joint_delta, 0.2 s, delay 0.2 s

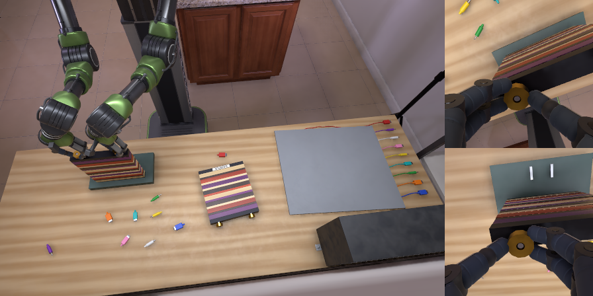R joints -9 31 80 -43 -111 -99, 639 -204 1133, 0 0 -100, -3 100 0, 18, tips 0 -18 145, 12 17 146, -12 17 146. L joints -21 42 62 41 -104 95, 633 -65 1133, 0 0 -100, -44 -90 0, 17, tips 0 18 143, 12 -16 146, -12 -18 146. Torso joints 824. Base. Camera 1074 296 1923, -47 3 -88, 7 100 0

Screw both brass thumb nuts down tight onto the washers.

R500494511505525463501t500499500i500502500m500502500 L501489520497522542501t500501500i500499500m500499500 B500500500
